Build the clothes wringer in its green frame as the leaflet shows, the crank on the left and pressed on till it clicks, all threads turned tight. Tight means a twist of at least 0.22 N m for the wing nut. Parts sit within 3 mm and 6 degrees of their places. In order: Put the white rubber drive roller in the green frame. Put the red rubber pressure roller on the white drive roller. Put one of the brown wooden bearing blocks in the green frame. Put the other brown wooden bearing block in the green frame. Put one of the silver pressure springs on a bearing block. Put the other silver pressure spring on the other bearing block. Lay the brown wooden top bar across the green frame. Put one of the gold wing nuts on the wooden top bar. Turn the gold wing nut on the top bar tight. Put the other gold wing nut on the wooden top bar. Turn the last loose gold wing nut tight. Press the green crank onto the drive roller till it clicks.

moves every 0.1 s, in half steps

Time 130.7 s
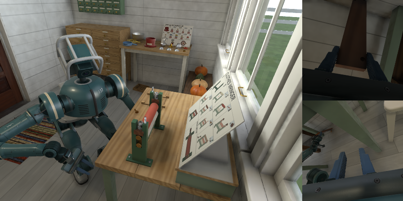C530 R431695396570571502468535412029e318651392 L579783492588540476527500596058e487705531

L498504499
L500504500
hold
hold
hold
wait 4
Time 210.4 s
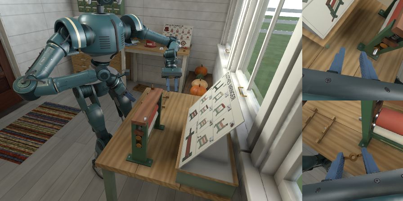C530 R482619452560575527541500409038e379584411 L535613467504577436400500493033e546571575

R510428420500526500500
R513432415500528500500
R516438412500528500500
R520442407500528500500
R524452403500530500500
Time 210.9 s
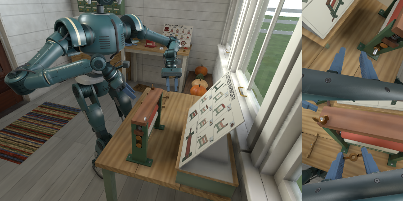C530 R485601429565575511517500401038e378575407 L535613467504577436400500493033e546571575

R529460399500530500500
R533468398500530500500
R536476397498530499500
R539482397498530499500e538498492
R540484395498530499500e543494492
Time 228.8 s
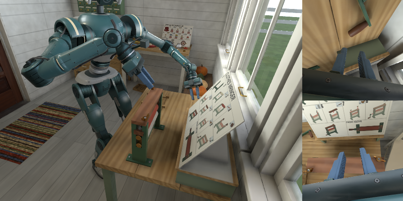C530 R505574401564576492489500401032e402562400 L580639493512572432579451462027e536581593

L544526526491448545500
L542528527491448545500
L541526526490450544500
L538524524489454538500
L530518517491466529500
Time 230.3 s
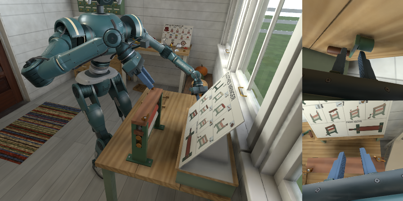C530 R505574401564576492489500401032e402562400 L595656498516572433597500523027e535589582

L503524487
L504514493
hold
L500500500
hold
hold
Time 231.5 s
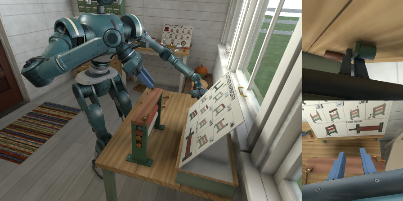C530 R505574401564576492489500401032e402562400 L596659496516572433597500523007e535591579

hold
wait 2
L498478499
L496456499501502498500
L484438494508510491500
L463436488517522483500
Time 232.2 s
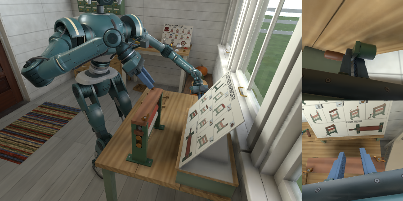C530 R505574401564576492489500401032e402562400 L593650495516574435598494518007e537587583

L443446481525534474500
L428464477532542467500
L422474474535544464500
L422476474536546463500
L424480476536546463500
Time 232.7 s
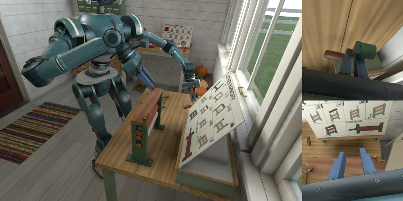C530 R505574401564576492489500401032e402562400 L574641490520586453590465474007e540579586

L424482473535546464500e514490470
L424484473535546464500
L425488474536546463500
L425492474536544463500
L425494474536544463500
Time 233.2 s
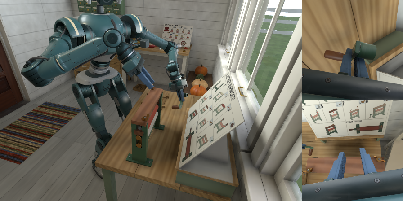C530 R505574401564577492489500401032e402562400 L554638483535589470554455429007e543579575

L426494473537544465500
L426496473537546465500
L425498471536546463500
L425500471536546463500e493502408
L426504470535544464500e494482394
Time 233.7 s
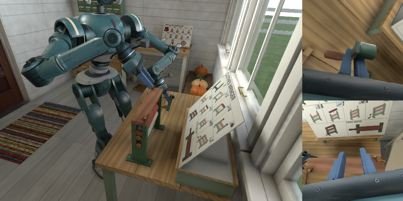C530 R505573401564576492489500401032e402562400 L534638476554582480505473404007e542582554

L426508470535544464500e492462381
L431522471534542466500e480460374
L438532472530536470500e466462378
L457528470521524481500e464472405
L476514470509510492500e471478437
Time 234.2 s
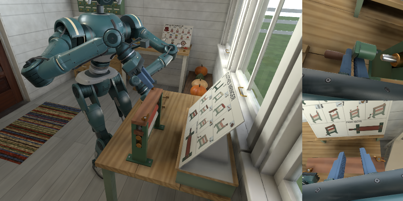C530 R505574401564576492489500401032e402562400 L520643469567571479472499404007e536573524

L490506481503502500500e486486470
hold
R500500500
hold
L498500499
L497500495
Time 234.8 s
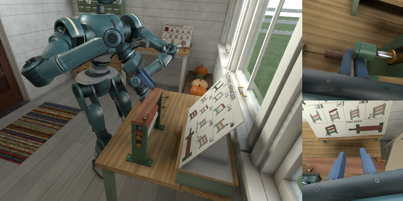C530 R505574401564576492489500401032e402562400 L518644467567571480471500404007e534571520

L495500491
L495500488
L496500486499500502500
L496500483
L493498481
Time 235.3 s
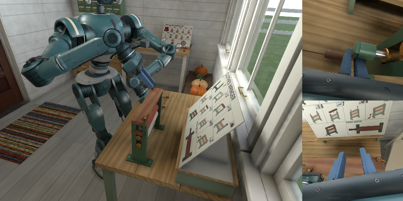C530 R505574401564576492489500401032e402562400 L517644464567571479471499404007e532572519

L493498481
L493500481
L495500488
hold
hold
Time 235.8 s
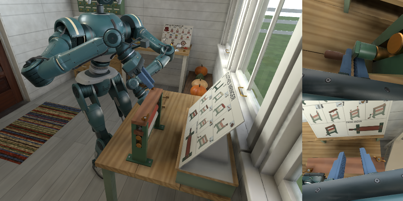C530 R505574401564576492489500401032e402562400 L516644460567571480471499404007e530572516

hold
L497500495
L496500489
L496498486
L494498482
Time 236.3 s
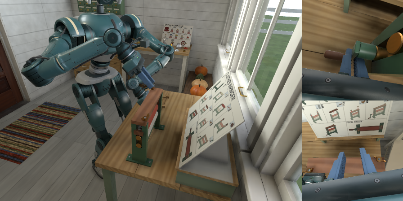C530 R505573402564576492489500401032e402562400 L516644459567571480472499404007e529573516

L494498482
L494498482
hold
hold
L495498491
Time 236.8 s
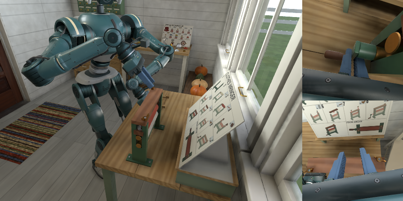C530 R505573402564576492489499401032e402562400 L516644459567571480472500404007e529573515

L497498497
L499498504
L501498511
L501500511
hold
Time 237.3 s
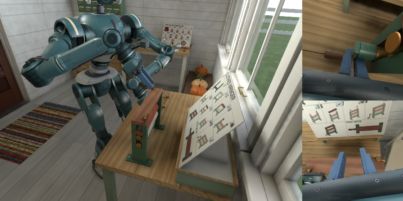C530 R505574401564576492489500401032e401562400 L516644460567572480471500404007e530572516

hold
hold
hold
L500500503498500499511
L500500497
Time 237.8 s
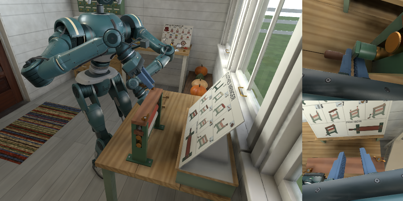C530 R505574401564576492489500401032e402562400 L516644460567571480471500404012e530573516

hold
L498498496500500500500
L492492501
L483482504e497478485
L470468508e495464475
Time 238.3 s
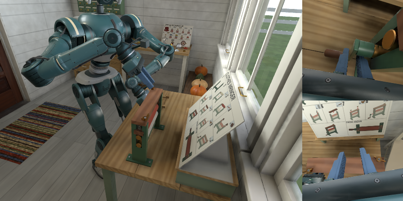C530 R505574401564576492489500401032e402562400 L515643460567571479471499404018e529571515

L461460512e492468475
L461460512e489468475
L467466509e489464475
L481480505
hold
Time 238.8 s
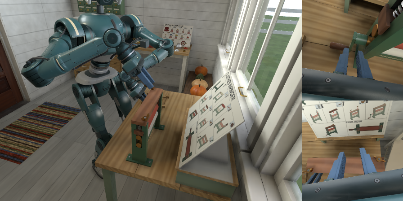C530 R505574401564576492489500401032e402562400 L506633462567571479471499404018e527563509

hold
hold
hold
hold
hold
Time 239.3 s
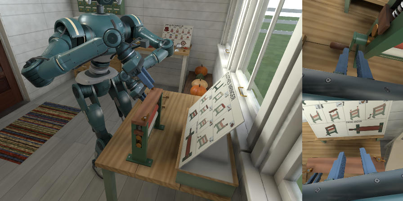C530 R505573401564576492489500401032e402562400 L506633462567571479471499404018e527563509

L499488507
L503476518
L529466534
L557464547
L573462556
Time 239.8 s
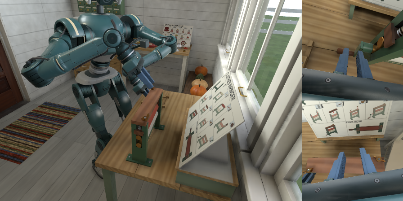C530 R505574401564576492489500401032e402562400 L512627469567571479471499404018e534558515

L577462554e555452577
L581464549e548446579
L586466543
L589468537
L591470531
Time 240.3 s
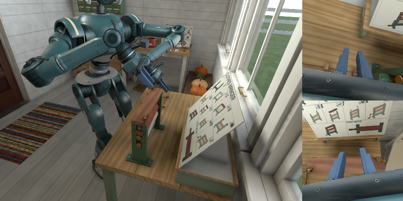C530 R505574401564576492489500401032e402562400 L534618481567571479471499404018e547545537

L589474524
L583478519e510472566
L564484514
L542488509
L522494505
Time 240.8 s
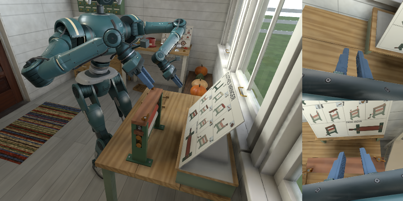C530 R505573401564576492489500401032e402562400 L552613485567571479471499404018e550539554

L507498501
hold
hold
hold
hold
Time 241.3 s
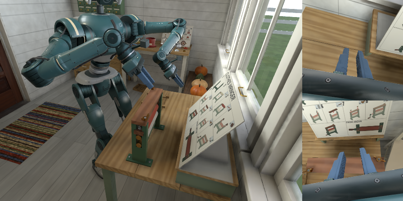C530 R505573401564576492489500401032e402562400 L553612485567571479471499404018e550539554

hold
hold
hold
hold
hold
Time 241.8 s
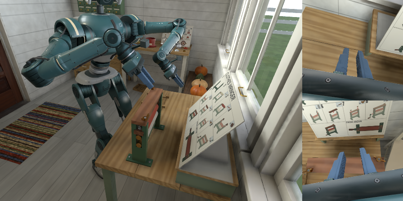C530 R505574401564576492489500401032e402562400 L553612485567571479471499404018e550539554

done
